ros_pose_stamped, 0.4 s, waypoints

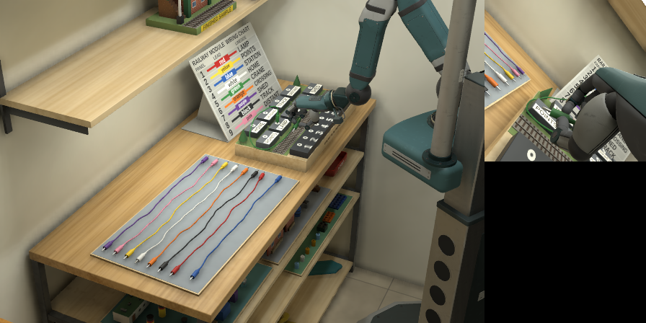R 451 251 962, 36 16 -92, 76 53 39, 1, tips 18 35 106, 19 56 108, 6 45 63. Base. Camera -1200 1541 2102, 71 -47 -52, -55 -84 0
pose: {position: {x: 0.4511, y: 0.2507, z: 0.9621}, orientation: {x: 0.459, y: 0.865, z: 0.160, w: 0.123}}
gripper: {position: 0.0006}
thumb: {thumb_x: 0.0180, thumb_y: 0.0347, thumb_z: 0.1062}
index: {index_x: 0.0186, index_y: 0.0559, index_z: 0.1079}
middle: {middle_x: 0.0065, middle_y: 0.0445, middle_z: 0.0631}
base: {forward: 0.0000, left: 0.0000, turn_left: 0.000}

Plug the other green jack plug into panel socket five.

pose: {position: {x: 0.5088, y: 0.1504, z: 0.9748}, orientation: {x: 0.375, y: 0.877, z: 0.028, w: 0.299}}
gripper: {position: 0.0000}
thumb: {thumb_x: 0.0181, thumb_y: 0.0425, thumb_z: 0.1022}
index: {index_x: 0.0200, index_y: 0.0490, index_z: 0.1038}
middle: {middle_x: 0.0065, middle_y: 0.0446, middle_z: 0.0630}
base: {forward: 0.0001, left: 0.0000, turn_left: 0.000}
